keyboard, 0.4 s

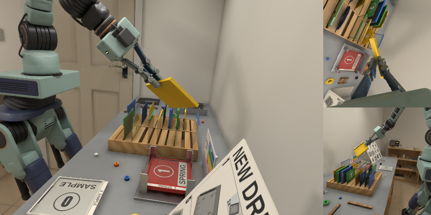R -11 94 580, 69 69 22, 49 -67 56, 8. Base. Camera 1178, 2 29 96, 100 -7 0

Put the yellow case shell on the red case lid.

> a9 f63 s56 i17 e26 l10 x8
